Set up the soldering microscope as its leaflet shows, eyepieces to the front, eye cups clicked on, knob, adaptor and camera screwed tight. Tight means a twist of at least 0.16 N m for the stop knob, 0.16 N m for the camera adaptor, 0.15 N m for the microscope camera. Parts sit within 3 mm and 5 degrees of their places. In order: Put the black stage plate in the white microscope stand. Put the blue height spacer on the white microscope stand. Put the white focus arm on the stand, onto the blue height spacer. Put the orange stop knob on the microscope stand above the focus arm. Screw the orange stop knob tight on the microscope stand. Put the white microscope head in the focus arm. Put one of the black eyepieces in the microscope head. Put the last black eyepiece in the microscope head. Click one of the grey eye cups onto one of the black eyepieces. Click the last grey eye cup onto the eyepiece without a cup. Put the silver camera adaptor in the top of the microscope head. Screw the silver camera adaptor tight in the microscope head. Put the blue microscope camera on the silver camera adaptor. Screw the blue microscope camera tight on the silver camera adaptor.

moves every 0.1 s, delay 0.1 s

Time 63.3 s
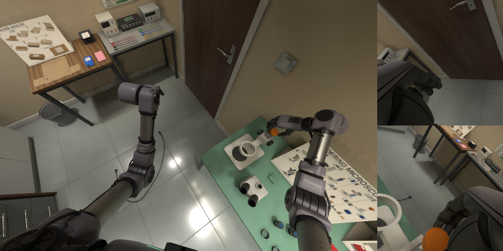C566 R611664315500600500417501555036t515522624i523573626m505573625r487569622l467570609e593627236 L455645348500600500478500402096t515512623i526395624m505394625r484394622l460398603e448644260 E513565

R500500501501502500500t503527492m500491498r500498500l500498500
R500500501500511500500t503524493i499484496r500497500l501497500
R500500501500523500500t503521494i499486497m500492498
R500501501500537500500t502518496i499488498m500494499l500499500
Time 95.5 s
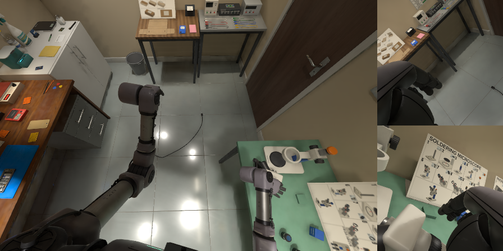C565 R615700258537593500585466459096t515488623i526604625m505606626r484607622l461600604e567651186 L460642351500600500478500402096t515512623i526395624m505394625r484394622l460398603e453641263 E513565

hold
hold
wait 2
R503508500
R507517500
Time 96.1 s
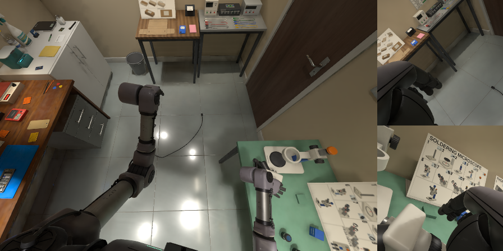C565 R615702258537593500585466459096t515488623i526604625m505606626r484607622l461600604e567651186 L460642351500600500478500402096t515512623i526395624m505394625r484394622l460398603e453641263 E513565

R509522500
R509522500
R508521499
R509521500
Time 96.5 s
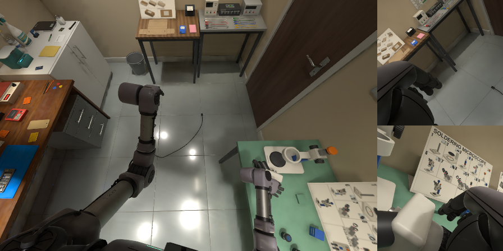C565 R619711258537593500585466459096t515488623i526604625m505606626r484607622l461600604e569651189 L460642351500600500478500402096t515512623i526395624m505394625r484394622l460398603e453641263 E513565

R507518500
R505514500
R503508500
R501502500
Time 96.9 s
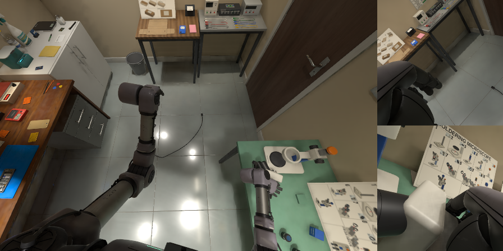C565 R622717258537593500585466459096t515488623i526604625m505606626r484607622l461600604e570651192 L460642351500600500478500402096t515512623i526395624m505394625r484394622l460398603e453641263 E513565

hold
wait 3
Rt502513502i500503499m500492500r501495500l499506497
Rt503521503i500497501m500485501r501485503l499505497
Rt504528503i498485504m500485501r501485503
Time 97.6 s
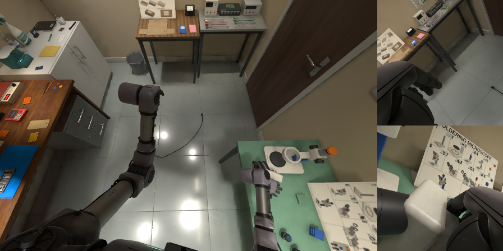C565 R622717258537593500585466459090t516497625i526605625m505599626r484600623l460603603e570651192 L460642351500600500478500402096t515512623i526395624m505394625r484394622l460398603e453641263 E513565

Rt504534499m500486500r501485501l499504497
Rt504536498i498485503m500485499r501485501l499504497
Ri498485503m500485500r501485501
Rm500485499r501485500l499504497
